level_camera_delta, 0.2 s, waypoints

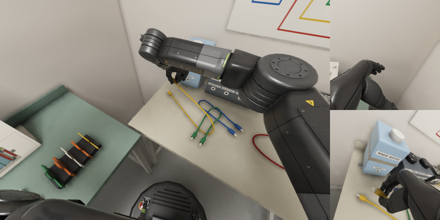R 34 366 440, -5 100 7, 85 0 53, 8, tips 15 36 124, 24 61 125, 7 56 125, -10 42 56, -22 42 51. L -249 19 328, 24 64 73, 93 7 -36, 96, tips 15 12 123, 21 -106 124, 4 -106 125, -13 -107 122, -28 -104 102. Base. Head 12 46. Camera 484, -2 80 60, 100 2 0

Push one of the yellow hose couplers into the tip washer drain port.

R492481488499500500492t503527488i498487495m499488493r500500500l500500500 L500500500 B500500500
